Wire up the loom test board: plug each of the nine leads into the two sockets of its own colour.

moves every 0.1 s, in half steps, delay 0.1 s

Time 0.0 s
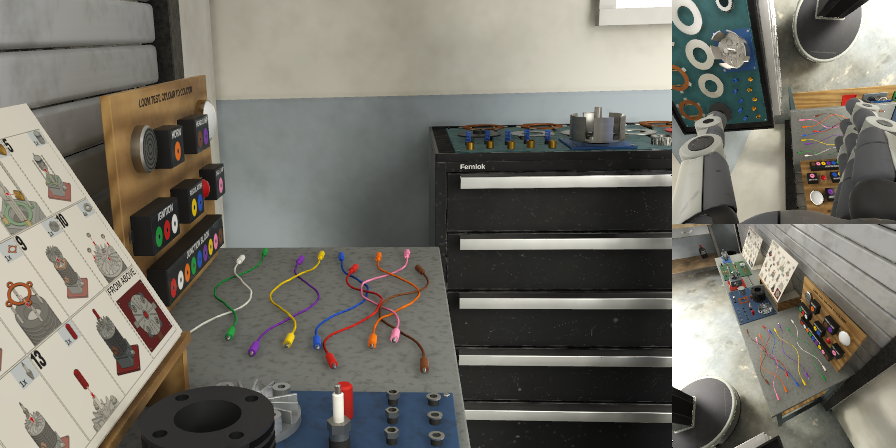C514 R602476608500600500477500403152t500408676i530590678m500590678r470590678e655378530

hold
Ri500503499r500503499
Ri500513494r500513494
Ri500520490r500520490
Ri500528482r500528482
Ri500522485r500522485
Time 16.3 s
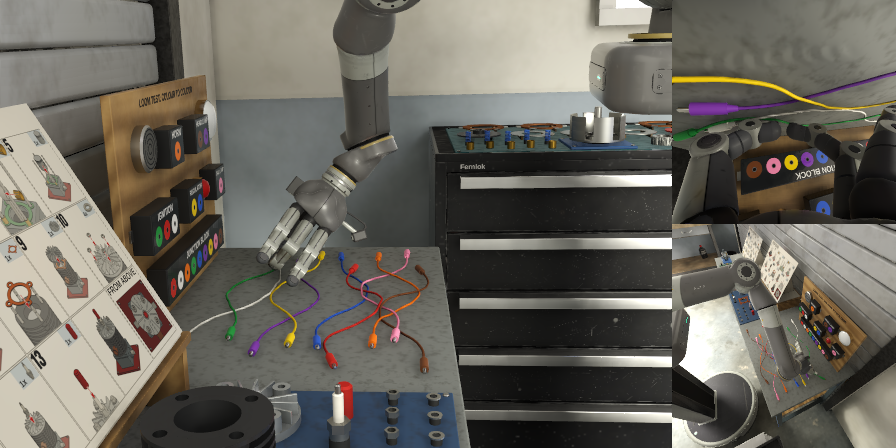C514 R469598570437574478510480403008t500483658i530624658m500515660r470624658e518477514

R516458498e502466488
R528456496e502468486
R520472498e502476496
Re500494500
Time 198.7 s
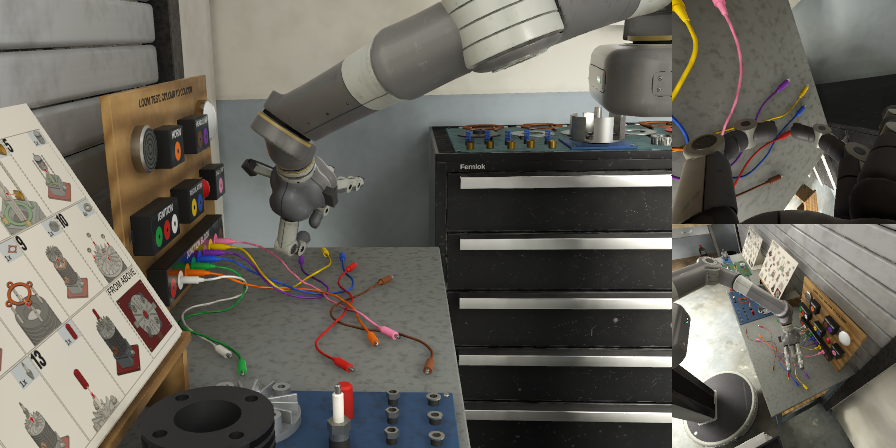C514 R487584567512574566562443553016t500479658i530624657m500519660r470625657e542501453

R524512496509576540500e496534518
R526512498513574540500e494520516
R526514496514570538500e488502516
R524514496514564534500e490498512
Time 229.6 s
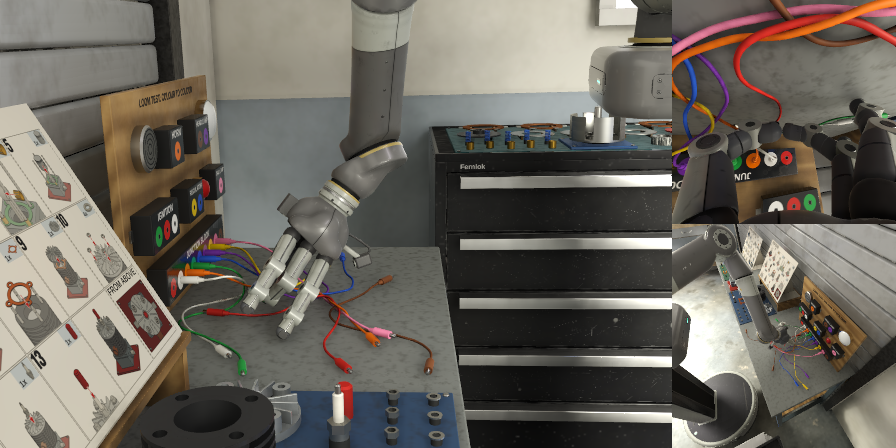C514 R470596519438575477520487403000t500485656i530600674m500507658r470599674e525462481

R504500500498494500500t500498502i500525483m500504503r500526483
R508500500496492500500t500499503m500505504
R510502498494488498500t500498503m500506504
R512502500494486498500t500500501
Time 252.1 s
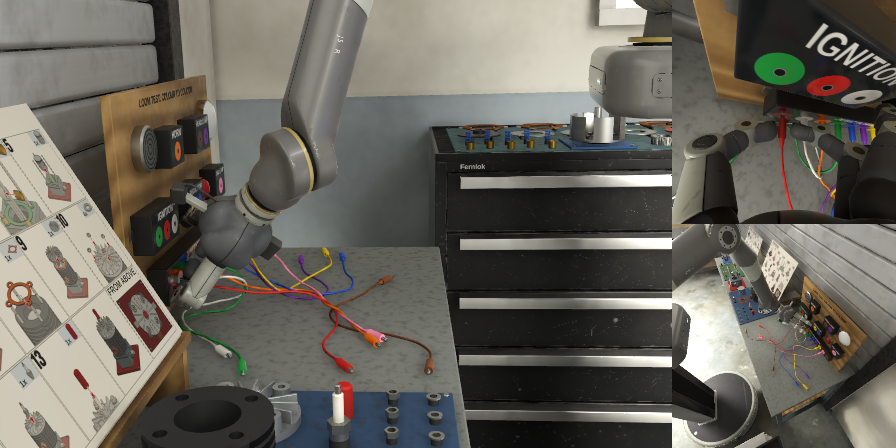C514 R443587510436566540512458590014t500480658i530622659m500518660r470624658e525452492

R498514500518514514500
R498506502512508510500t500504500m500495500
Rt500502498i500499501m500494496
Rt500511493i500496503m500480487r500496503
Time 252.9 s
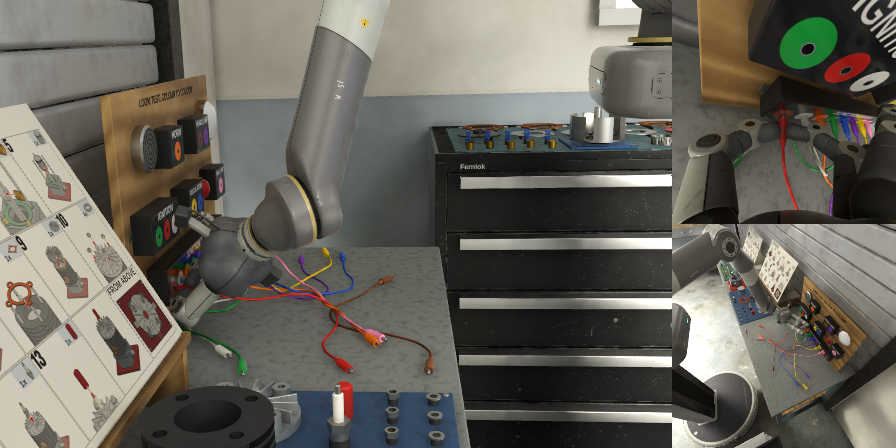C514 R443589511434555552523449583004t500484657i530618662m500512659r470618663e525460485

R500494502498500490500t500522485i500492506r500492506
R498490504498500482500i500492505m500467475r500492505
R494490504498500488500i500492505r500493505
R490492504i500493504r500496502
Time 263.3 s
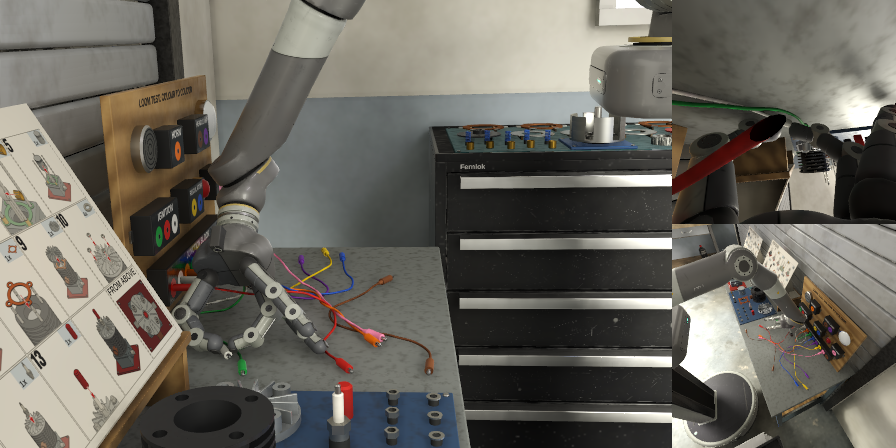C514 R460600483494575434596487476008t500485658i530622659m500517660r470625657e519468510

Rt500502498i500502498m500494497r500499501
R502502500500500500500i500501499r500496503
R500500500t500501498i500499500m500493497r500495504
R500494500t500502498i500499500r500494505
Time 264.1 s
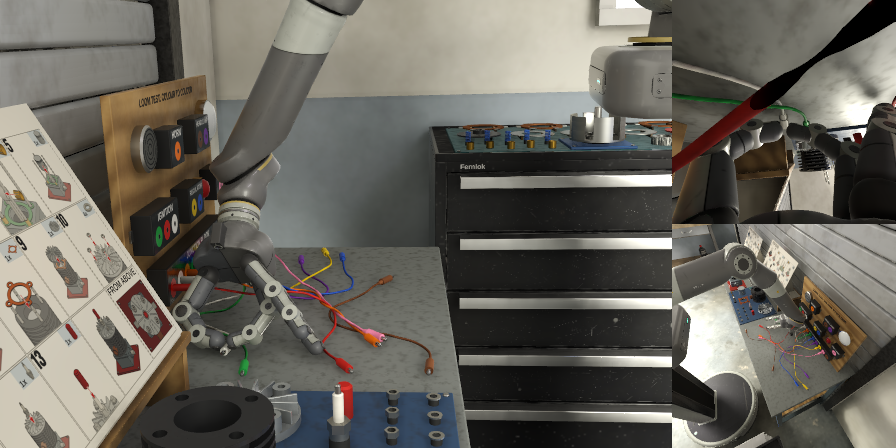C514 R460598483493575434596488476004t500486658i530618663m500513659r470615664e519465510

R500474500i500496503m500491496r500495503
R500478500t500507496i500495504m500490495r500495504
R500488502i500497503m500489495r500495503
Rt500508495i500497502m500488494r500495503
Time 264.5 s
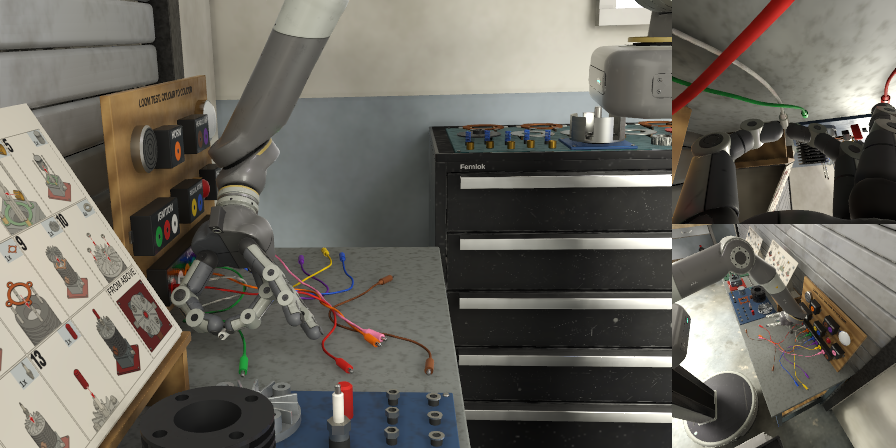C514 R460593483493575434596488476003t500486658i530614666m500513659r470610668e520461509

R500500500t500509495i500499501m500488493r500495503
Ri500499501m500487493r500496503
hold
Rt500510494i500500499m500485492r500496502
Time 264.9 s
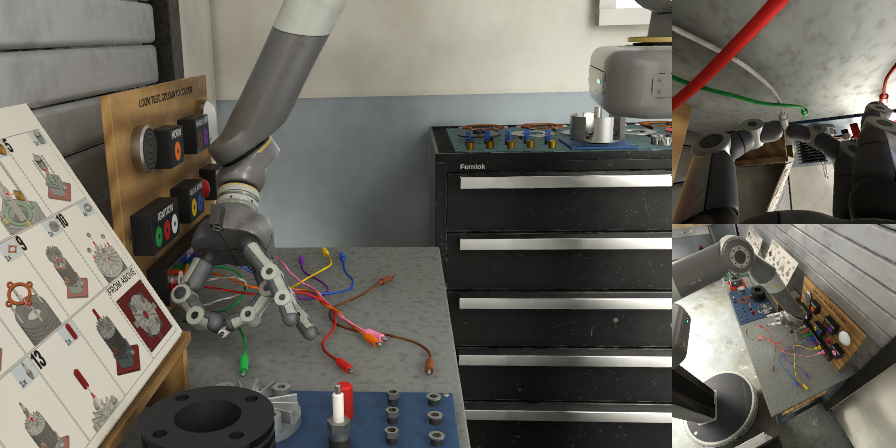C514 R460593483493575434596488476003t500486658i530611668m500513660r470604672e520461509

R500496500
R500492500t500512493i500497502m500484491r500496502
R504484500500502498500t500513492i500492505m500484491r500496502
R512480498498504496500
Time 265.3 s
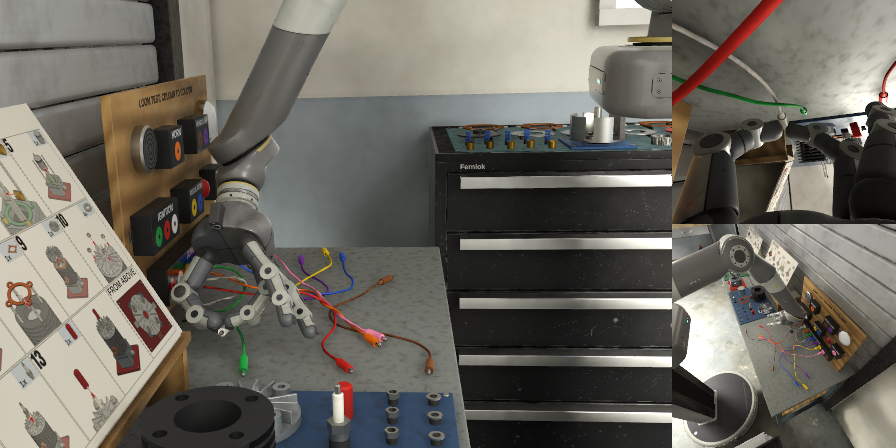C514 R460592483493575434596487476003t500486659i530610668m500512659r470600674e520460509

R524480496498506492500t500514491m500484491r500496502
R538486492496508488500t500514490i500496502
R546490491496508486500i500496502
R552498491496510486500
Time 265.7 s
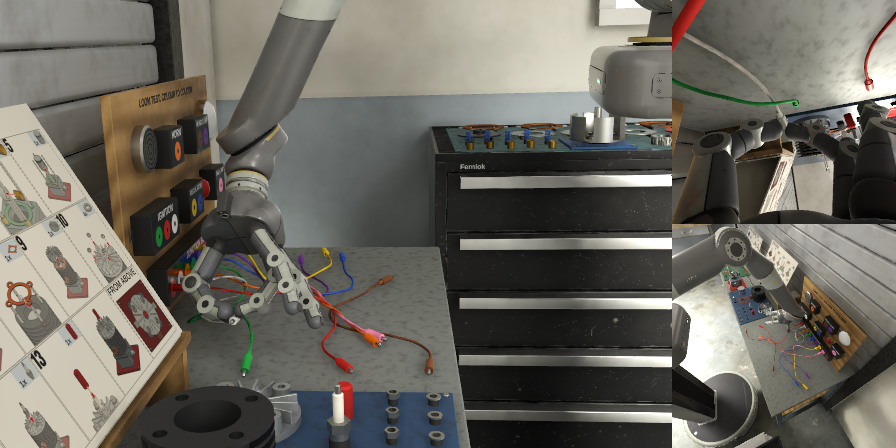C514 R466588481495574433594480471002t500486660i530602673m500512659r470596676e522454509

R548502491496510492500t500515489i500496502m500483491r500499500
R542508493500508500500t500514489m500485492
R534512492502506506500i500497501r500499500e506484486
R530518492504504506500
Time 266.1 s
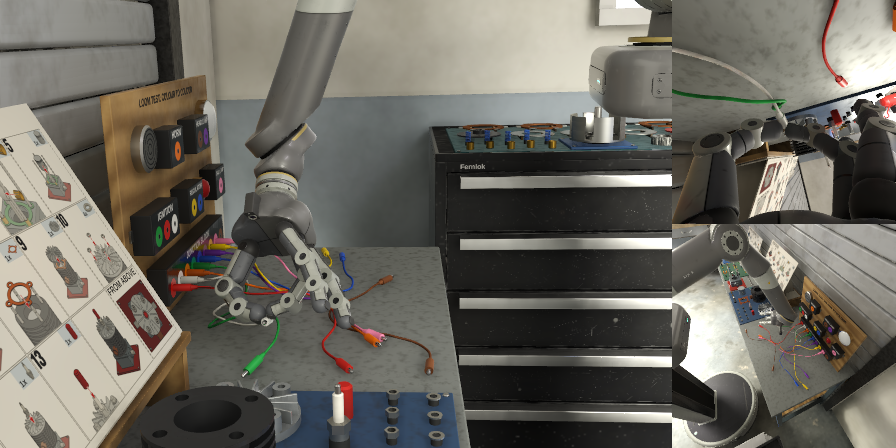C514 R476589479492573432591477464002t500486660i530598675m500511659r470595676e523450508

R524526494504504508500
R518530498504504510500i500498501
R514532500504502508500
R508532498504502508500
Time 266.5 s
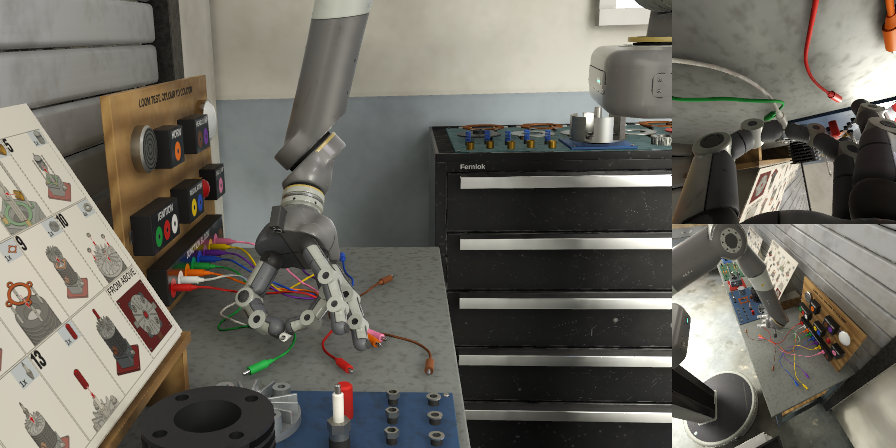C514 R481595478485575435591484461002t500486660i530596676m500511659r470594676e523452507

R502528498
R500518500502500502500
R502516502t500508495m500492497
R504512500502500504500t500499500i500497502m500499500
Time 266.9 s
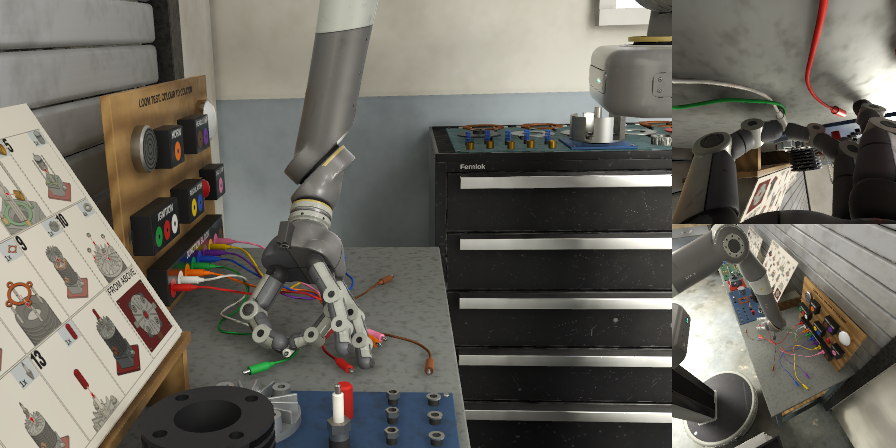C514 R481599478484575436591485460002t500486660i530598675m500511659r470594676e522454507

R504510500t500498500m500501500
Rt500497500m500503500
Rt500496500i500497501m500505500
Rt500492499i500504498m500507500r500509496
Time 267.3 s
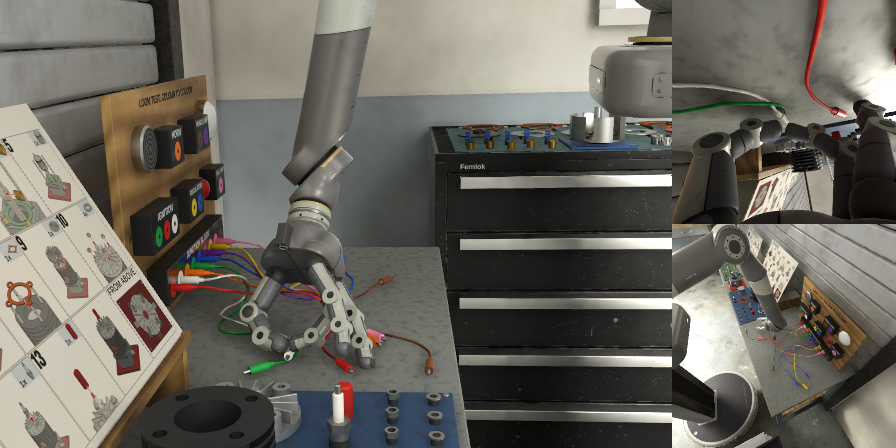C514 R481599478485575436590484460005t500484660i530599675m500513659r470594676e522454507

Rt500494499i500510495m500504501r500519490
Rt500497498i500520487r500520489
Ri500517488m500501501r500518488
Ri500515488r500513490
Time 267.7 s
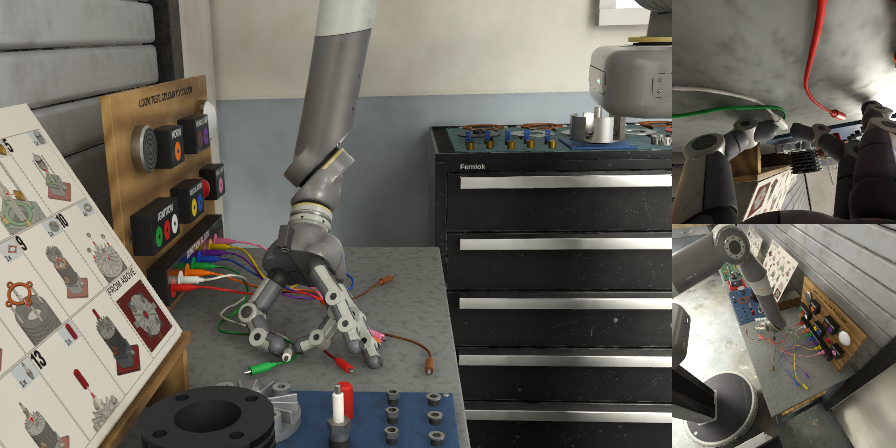C514 R482600478484575436591486460016t500479659i530613667m500518660r470613667e522455507

Ri500513489r500509492
Ri500506495r500506495
Ri500501499
hold
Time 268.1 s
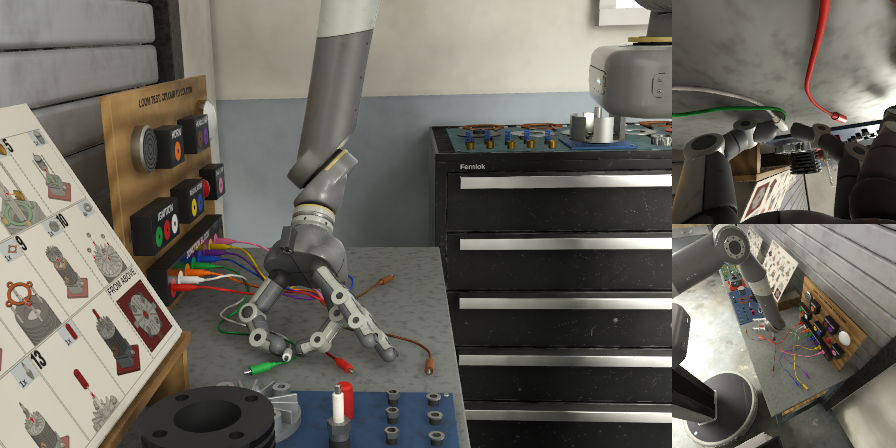C514 R482600478483575436591487460016t500479658i530626656m500518660r470625657e522455506

hold
R500492500
R500482500498500498500
R506470500496498492500
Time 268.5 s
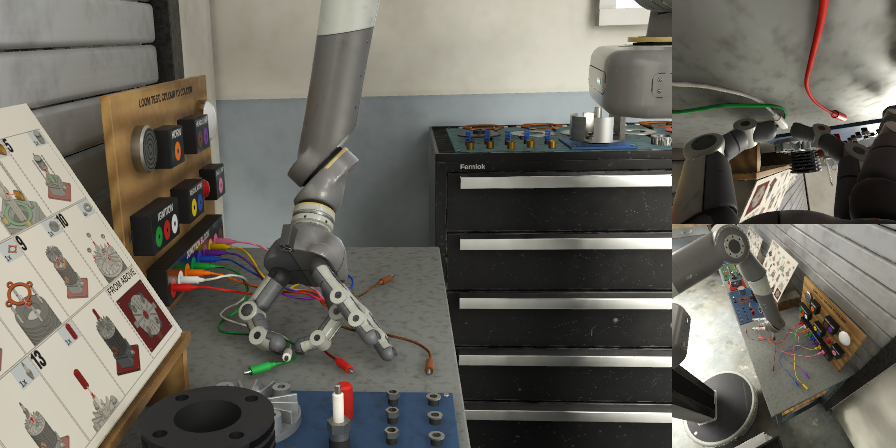C514 R481598478483575436591487460016t500479658i530624657m500518660r470625657e522453507

R514464498494498484500
R526464492492498480500
R540470489490496478500
R558478483492492482500
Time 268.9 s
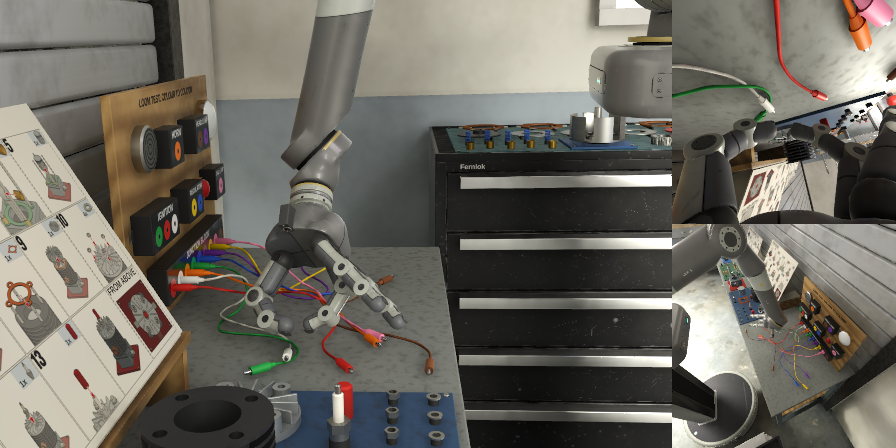C514 R488590476494573432589472463016t500479658i530624657m500518660r470624657e524448508

R574482479496490490500
R590484475498486496500
R598482471500486500500e516468474
R594484473504488512500e522458470
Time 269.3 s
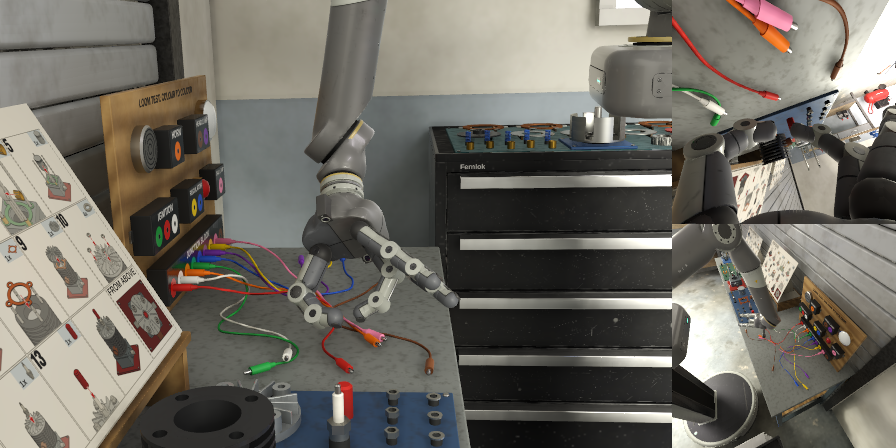C514 R507587471503572430590468471016t500479658i530624657m500518660r470624657e527442504

R584484475506488524500e524458472
R570486481506490526500
R554490485506494520500
R536496490504498510500
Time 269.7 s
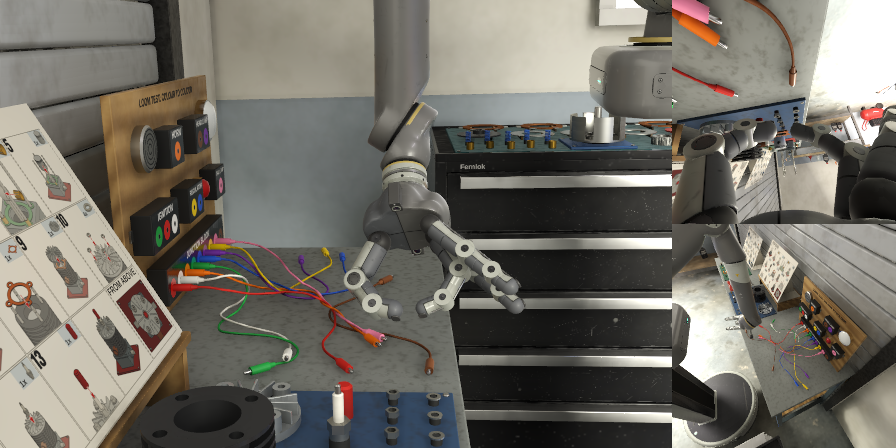C514 R522584466495575434596486476016t500479658i530624657m500518660r470624657e531434499

R520498494
R508498498
R502498500498498500500
hold
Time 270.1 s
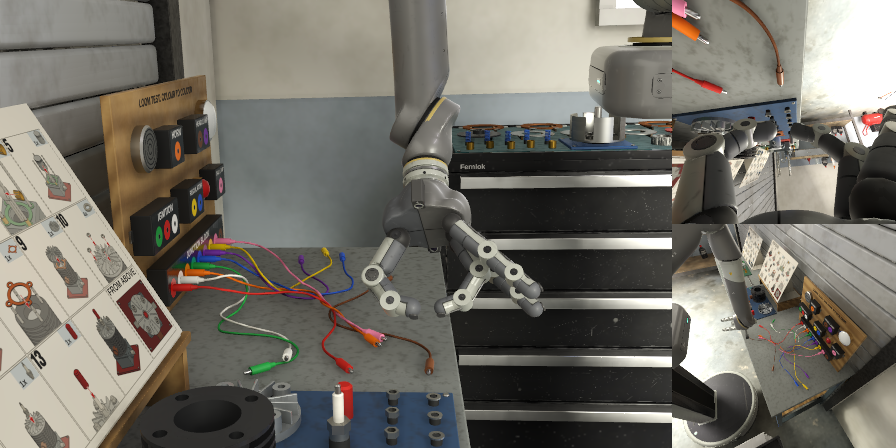C514 R525583466494575434596488477016t500479658i530624657m500518660r470624657e532433499

R500502502500500500500
hold
hold
R502508504
R504520508500498500500
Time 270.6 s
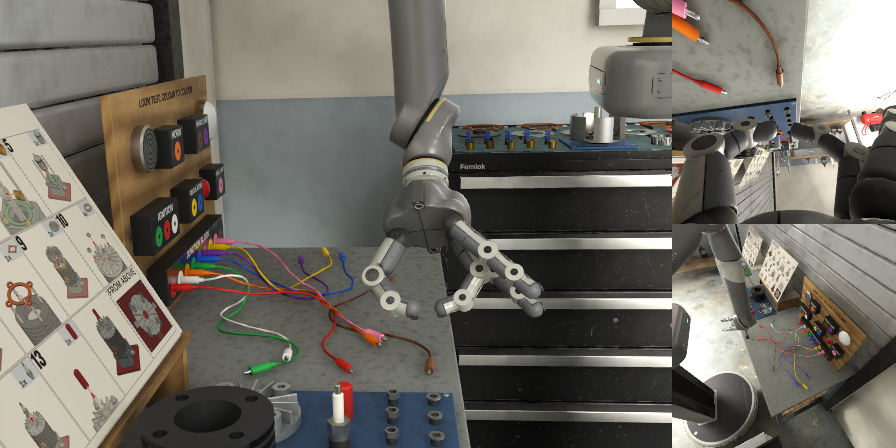C514 R525584466494575434596488477016t500479658i530624657m500518660r470624657e531434499

R502534510
R502544512500496500500
R502546512
R502542512500498500500
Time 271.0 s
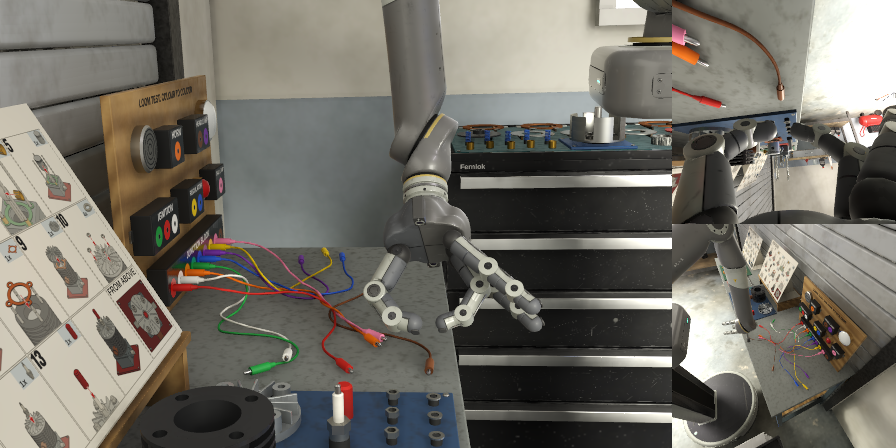C514 R526592468495575434597488479016t500479658i530624657m500518660r470624657e527443500

R502536508
R502528504
R500518500
R500510500t500505500m500496500
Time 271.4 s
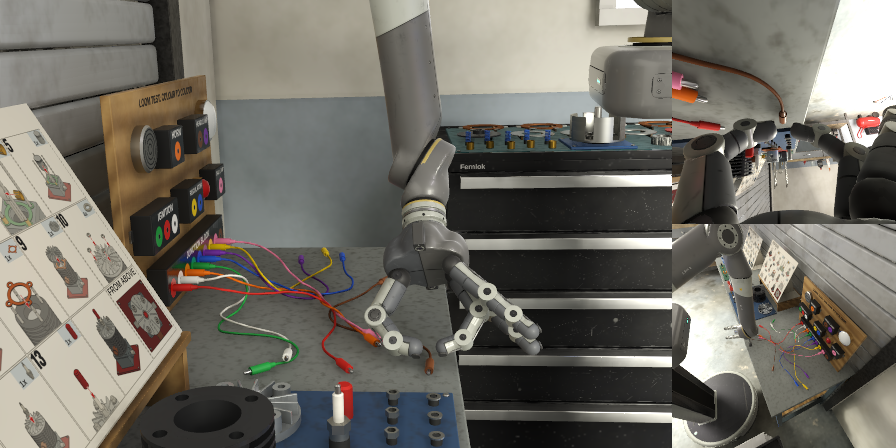C514 R526599470496575434597487480016t500479658i530624657m500518660r470624657e524450501

R500506500m500495500
Rt500505500m500495500
Rt500504500m500495500
R500500500t500504500m500495500
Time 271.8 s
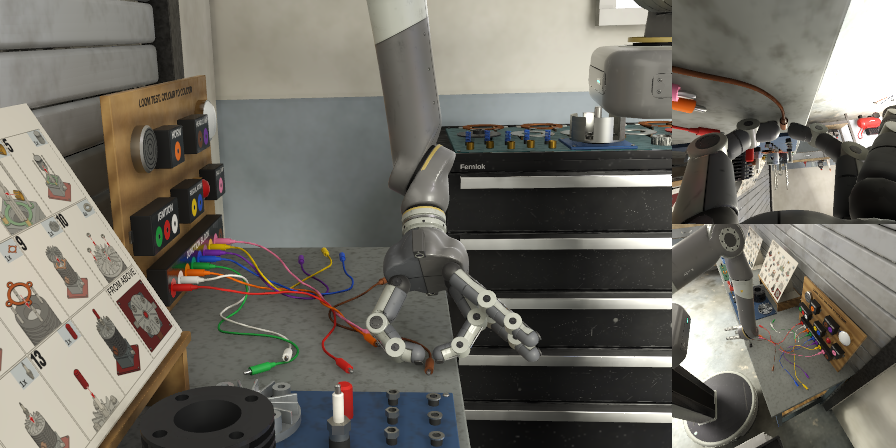C514 R526600469496575434597488480007t500483658i530624657m500514660r470624657e524451501

R500504500m500495500
R500506500t500499500m500499500
R500506500t500507495i500497503m500486491r500498501
R500502500t500516489i500493506m500474480r500495504
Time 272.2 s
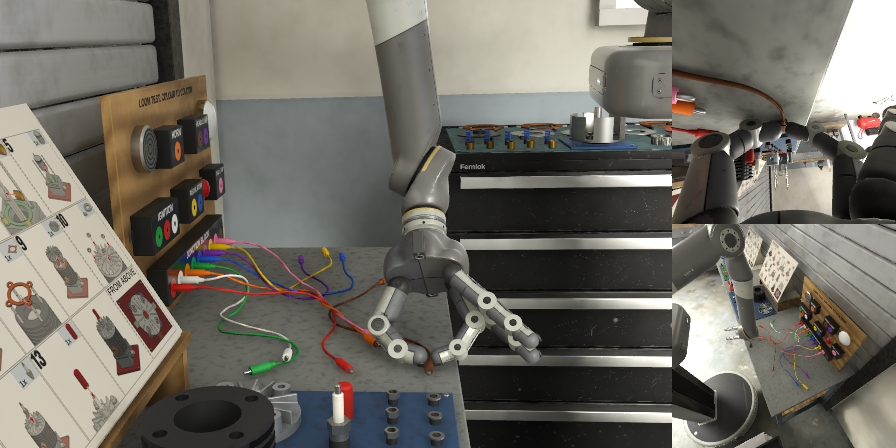C514 R526601469496575434597488480003t500485658i530624657m500512661r470624657e523452501

R500500500t500522484m500465471r500493506
R500496500i500492506r500492506
R500488500t500523483i500492506m500464470r500492506
R500482500i500492506r500492506
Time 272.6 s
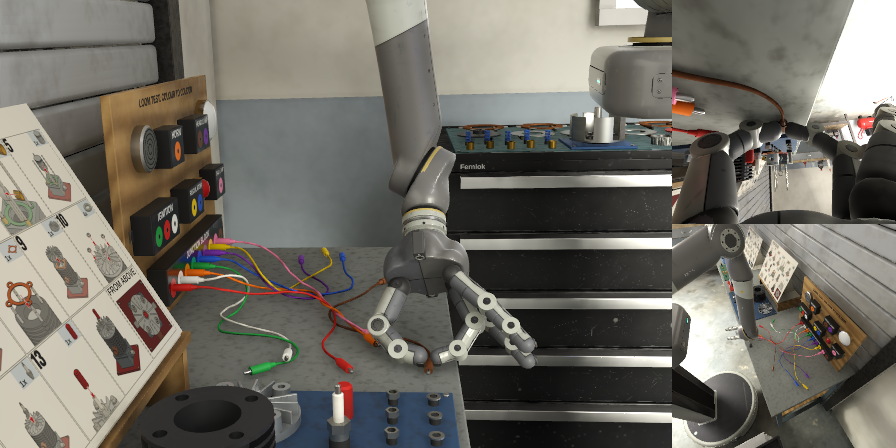C514 R526600469496575434597488480003t500485658i530616664m500511661r470616664e524450501

R500478500i500492505r500492505
R500474500i500492505r500492505
R500474502i500492505r500492505e510476492
R500478502i500492505m500464469r500492505
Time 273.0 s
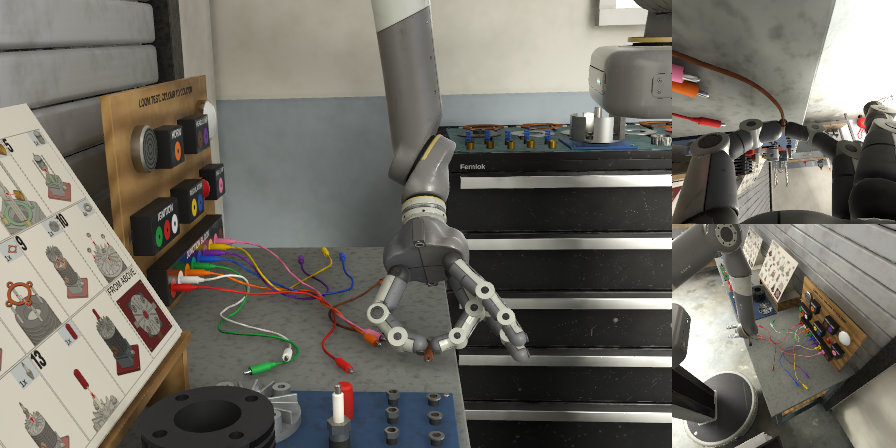C514 R526595469496575434597488480003t500485658i530607670m500511661r470607670e526445500

R500488500i500493504r500492505
hold
hold
R500492502
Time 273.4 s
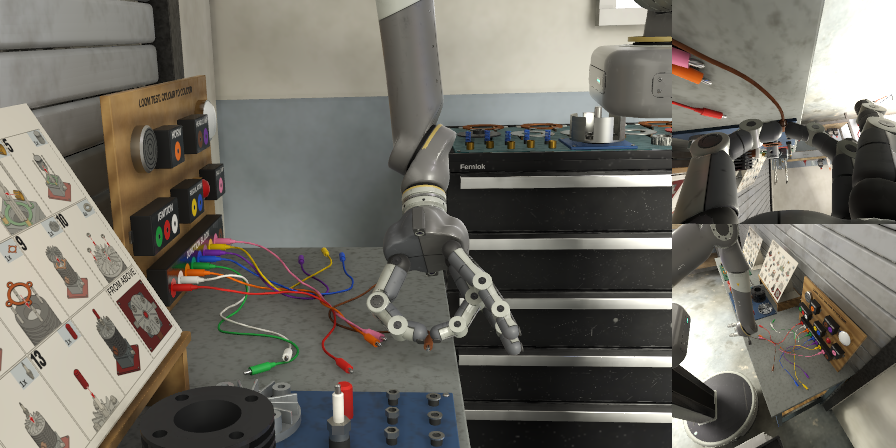C514 R526593470496575434597488480003t500485658i530599675m500511661r470599675e526444500

R502484506500500498500
R502482524498504488500t500523483i500499500r500501499
R503484546494508480500
R507488570492512476500
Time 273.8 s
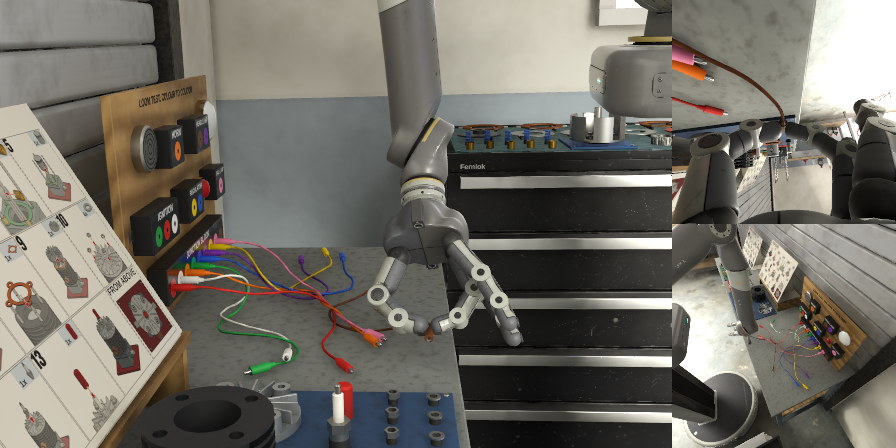C514 R526590473499574433596482478003t500485658i530598675m500511661r470598675e527441505

R511494588492518474500i500497501r500498500
R515498604494524484500
R514498616498528494500i500497501r500497501
R508492620500532500500e507504584
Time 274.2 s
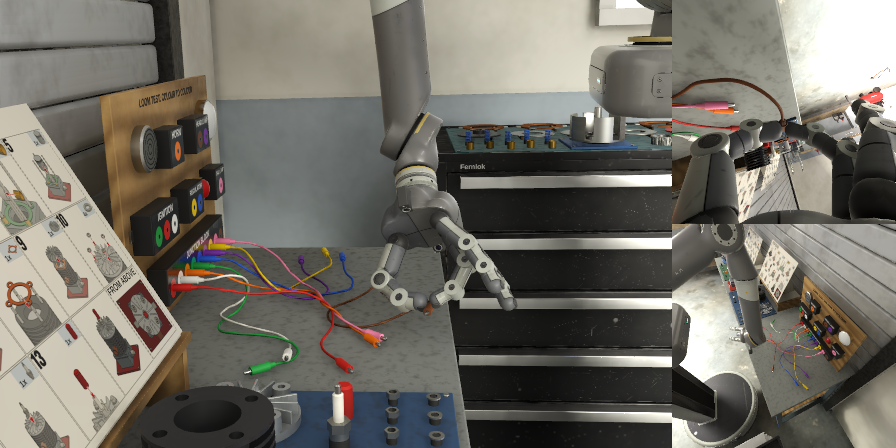C514 R529588494498571430587467464003t500485658i530596676m500511661r470596675e526443523

R496488622500534500500
R484484620500536500500
R474480618502540500500
R472478618502542500500
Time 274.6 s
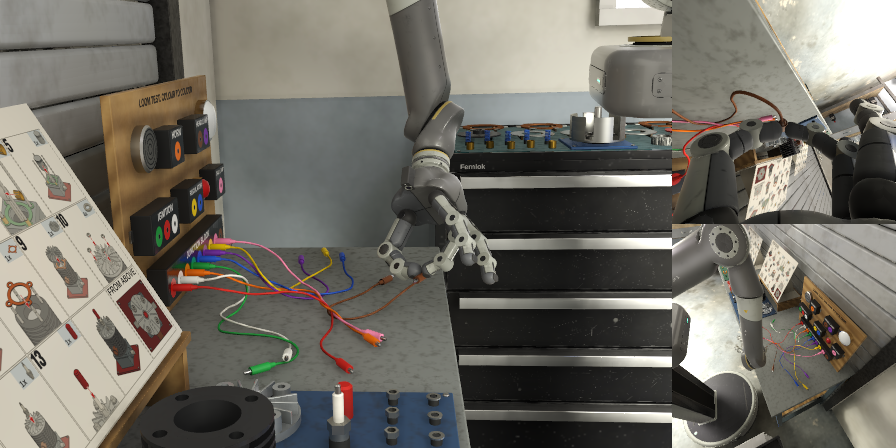C514 R527585521480571433575467442003t500485658i530594676m500511661r470595676e531441541

R471480614500540500500
R463482606500538500500
R453486595500538500500e524492538
R433496579500538500500e514498524
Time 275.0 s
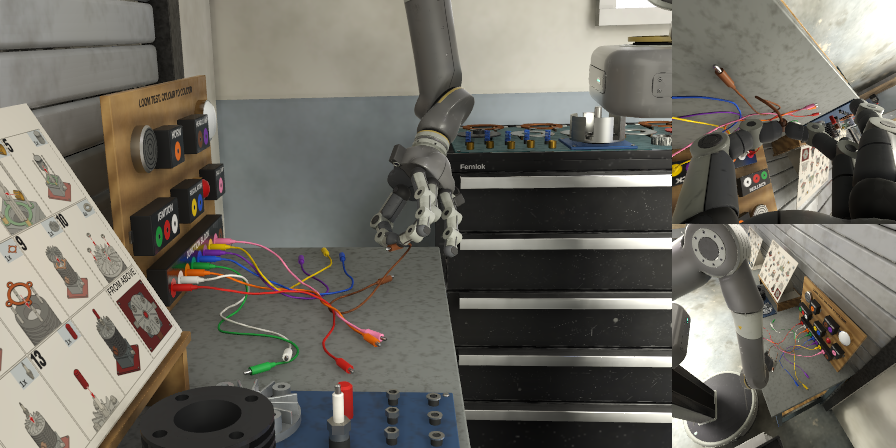C514 R519581546461572442553467422003t500485658i530594676m500511661r470595676e538439554

R415504563502538500500e506504514
R401508555502540500500e498506504
R395510553500540502500e494510500
R391510553500538500500
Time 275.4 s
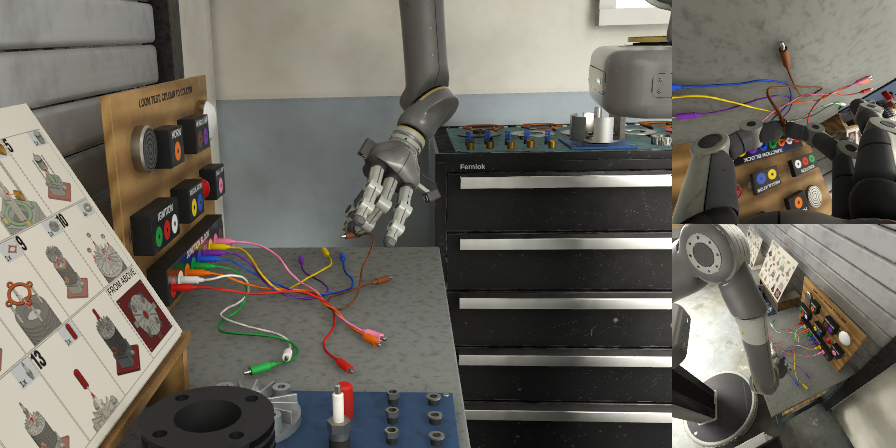C514 R500582560446572456528467410003t500485658i530594676m500511661r470595676e538440556

R389510553498536500500
R389510551496536500500
R393510549496532500500
R401508543496526500500
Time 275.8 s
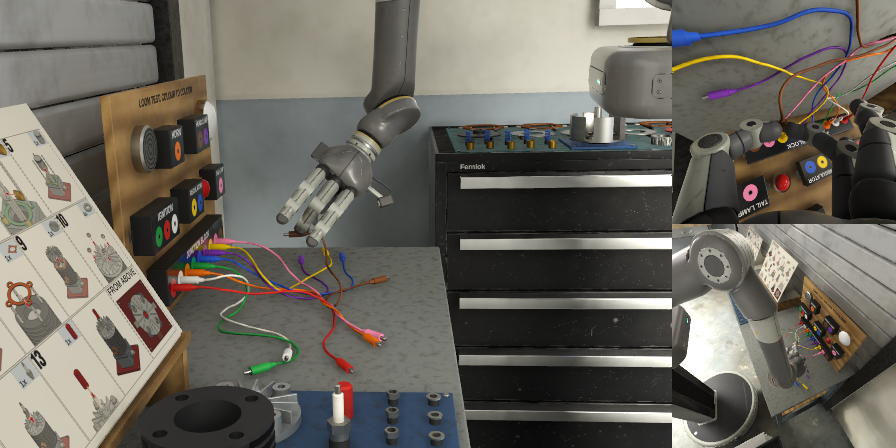C514 R475584573436571470503464407003t500485658i530594676m500511661r470595676e535446556

R414508535498520502500
R430508525500514502500
R444506513500510500500
R460504503
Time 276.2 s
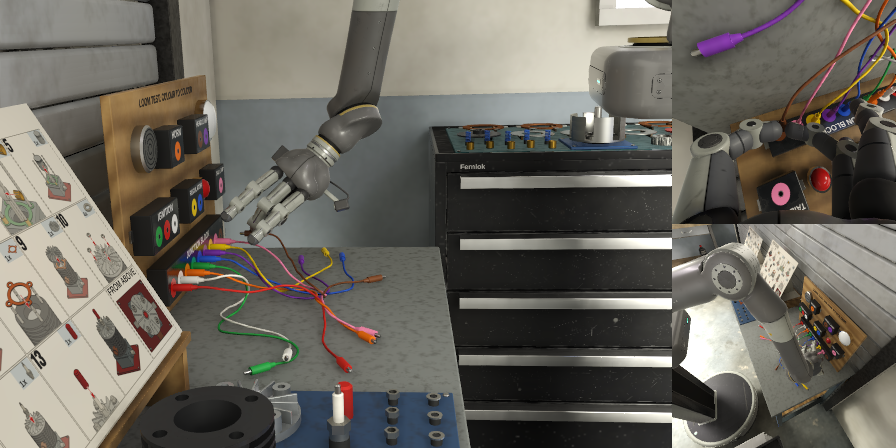C514 R458586581433570477490461408003t500485658i530594676m500511661r470595676e533452556

R474502500
hold
R498502500
hold
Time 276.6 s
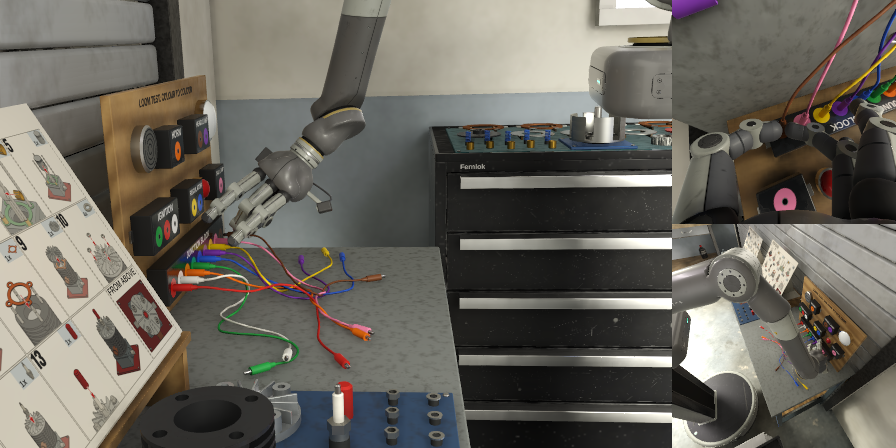C514 R453586581432571478489461408003t500485658i530594676m500511661r470595676e532453555

Rt500523484m500464468r500499500
hold
R498500502
R494502502
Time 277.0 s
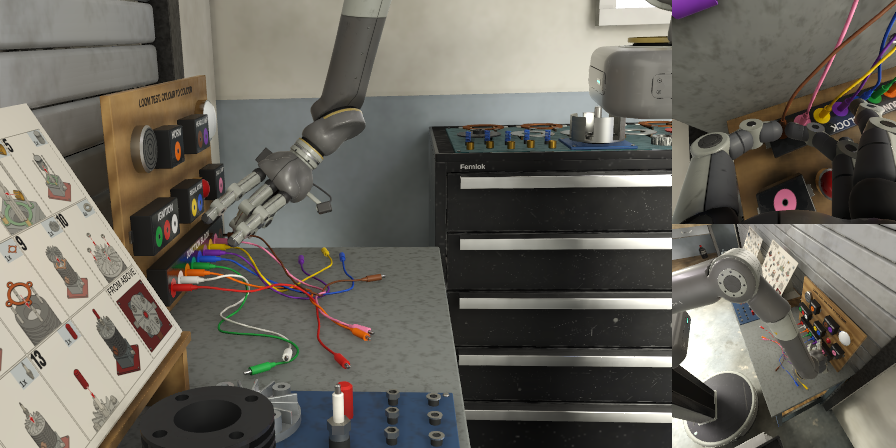C514 R453586581432570478489462408003t500485659i530594676m500511661r470594676e532454555

R492502502
R490500502
R492498502
R492498500
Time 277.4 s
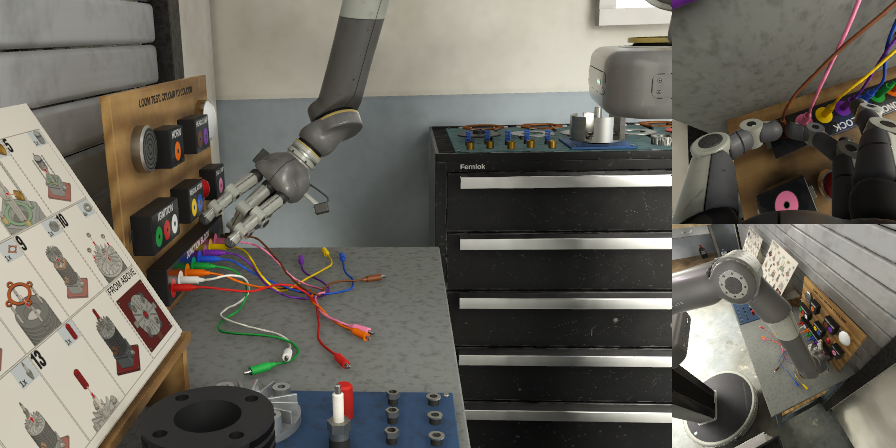C514 R452587582432571478489462408003t500485659i530594676m500511661r470594676e532455555

R490498500
R488498500
R488498500
R488498500
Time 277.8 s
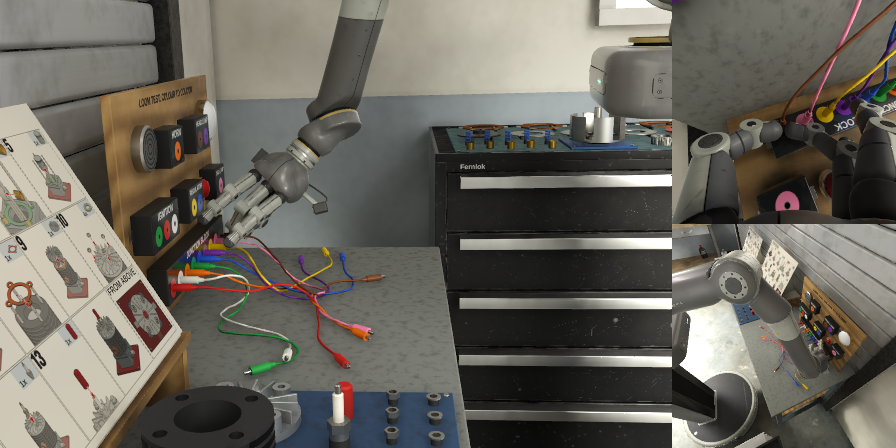C514 R451587582433571479489462408003t500485659i530594676m500511661r470594676e531455555

R488496498
hold
hold
hold
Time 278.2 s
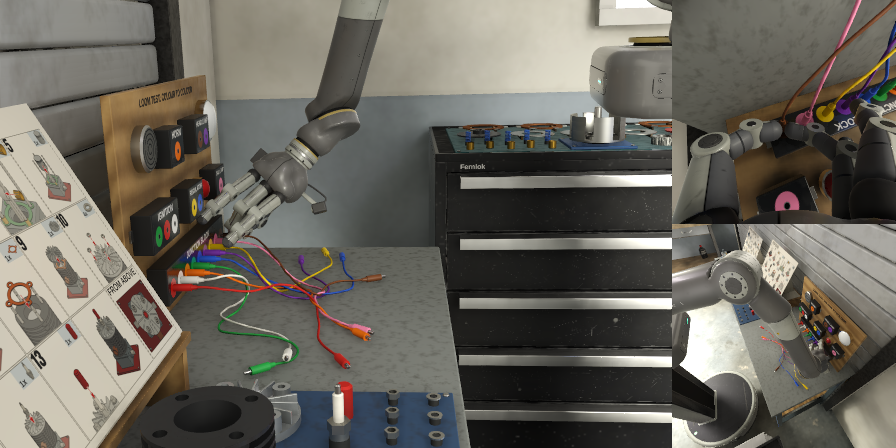C514 R451587582433571478489462408002t500485659i530594676m500511661r470594676e531455555

R490498500
hold
R488496500
hold
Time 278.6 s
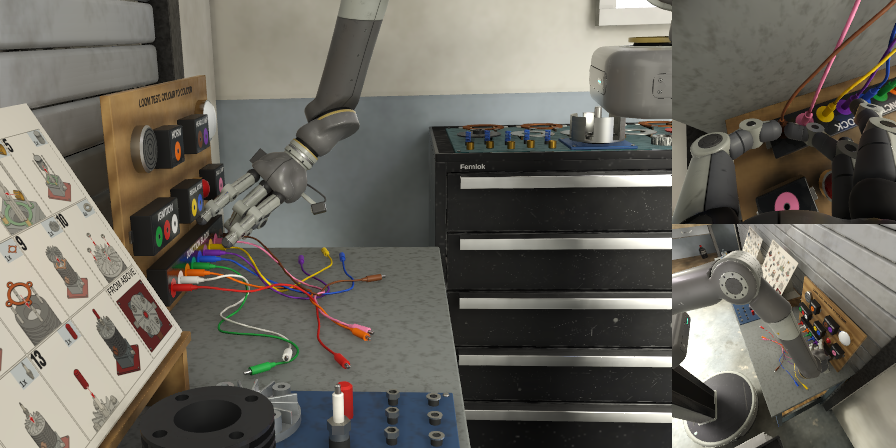C514 R451587582433571478489462408002t500485659i530594676m500511660r470594676e531455555

hold
R494498500
R502498500e498500498
R504498500e498498496
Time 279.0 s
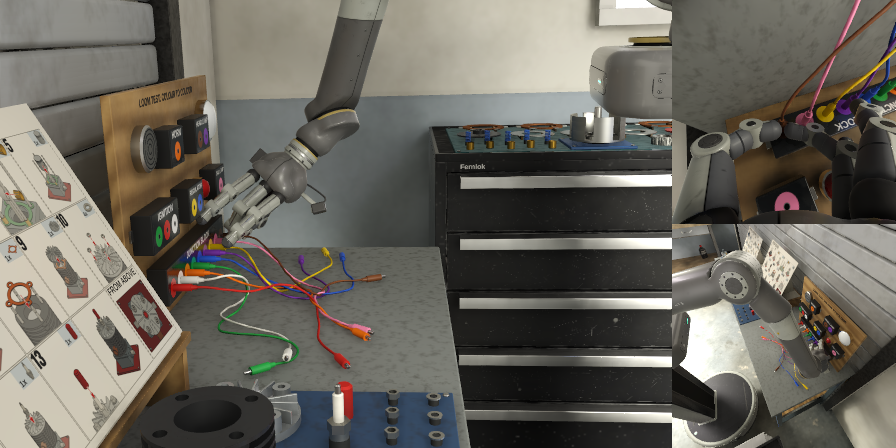C514 R451587582433571478489462408002t500485660i530594676m500510660r470594676e531455555

R506498500
R502498500t500524482m500465470
R496498500
R494498500
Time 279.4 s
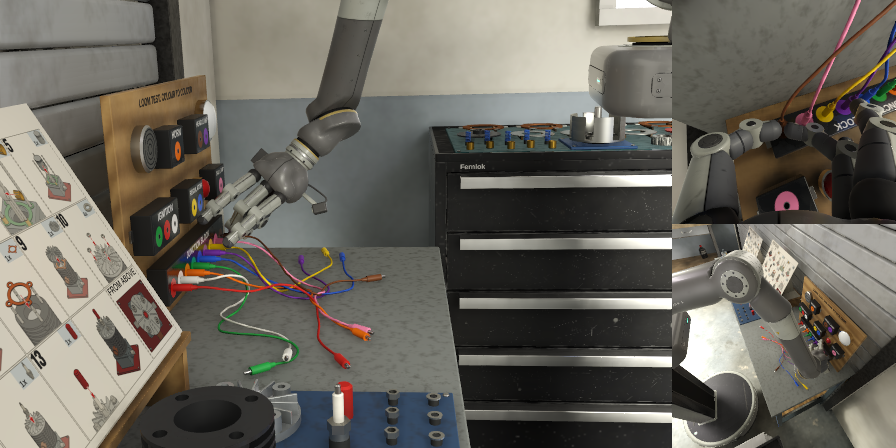C514 R451587582433571478489462408002t500485660i530594676m500510660r470594676e531455555

R492498500
R490498500
hold
hold
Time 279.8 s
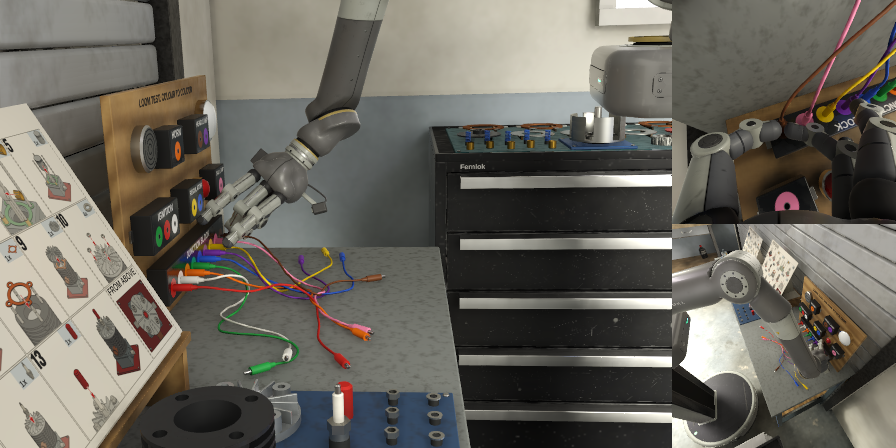C514 R451587582433571478489462408002t500485660i530594676m500510660r470594676e531455554

R490498500
R488496500
hold
R486498500
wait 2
